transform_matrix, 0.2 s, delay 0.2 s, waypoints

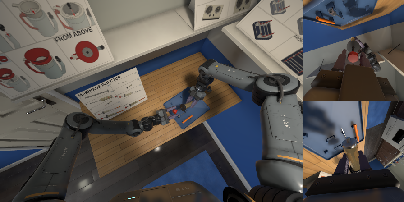R 427 -316 148, -48 35 -80, -87 -34 37, 32. L 388 -191 172, 30 -93 -19, 87 18 47, 43. Base. Head -9 69. Camera 215 -8 873, 36 -5 -93, -15 -99 0
right matrix: 0.140 -0.866 -0.481 0.427 -0.872 -0.338 0.354 -0.316 -0.469 0.370 -0.802 0.148; gripper: 0.032
left matrix: 0.399 0.866 0.301 0.388 0.306 0.184 -0.934 -0.191 -0.864 0.465 -0.191 0.172; gripper: 0.043
base: 0.000 0.000 0.000
head: -0.149 1.202

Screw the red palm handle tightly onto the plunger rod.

right matrix: 0.177 -0.904 -0.388 0.427 -0.860 -0.334 0.386 -0.317 -0.478 0.265 -0.837 0.148; gripper: 0.000
left matrix: -0.420 0.855 0.303 0.388 0.050 0.356 -0.933 -0.192 -0.906 -0.377 -0.193 0.172
head: -0.148 1.201
